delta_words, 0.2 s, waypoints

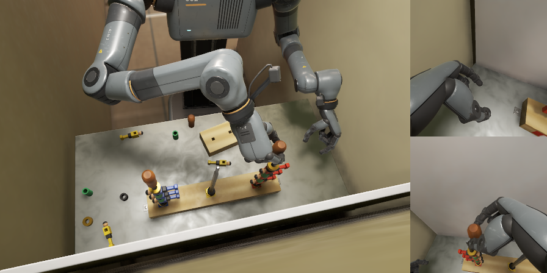R 186 533 209, 63 76 13, 4 13 -99, 13, tips 17 25 123, 25 64 125, 6 45 64, -14 43 57. L 421 798 334, -39 82 -42, -83 -11 54, 32, tips 17 -13 123, 27 -80 125, 6 -44 75, -13 -40 66. Camera 949, 4 91 41, 100 -4 0

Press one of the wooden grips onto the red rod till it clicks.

R right 23 down 2 away 4 close 13t503515496i499484495m500500500r500500500 L right 0 close 1t500500500i500500500m500500500r500500499
